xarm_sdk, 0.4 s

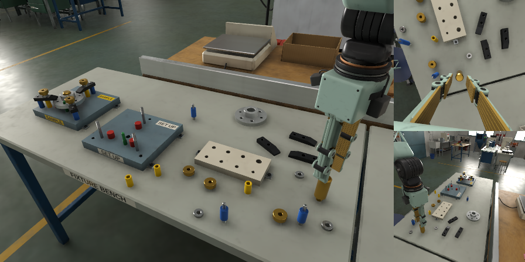R 847 -216 120, 0 0 -100, 92 -40 0, 46. Base. Camera 287 -204 579, 69 43 -58, 50 -86 -5
arm.set_servo_cartesian([847.0, -216.4, 120.4, 179.9, 0.0, 66.4])
arm.set_gripper_position(223)
base.move(0.0, 0.0, 0.0)

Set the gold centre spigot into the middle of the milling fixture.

arm.set_servo_cartesian([848.0, -215.9, 93.3, 179.9, 0.0, 66.4])
base.move(0.0, 0.2, 0.0)
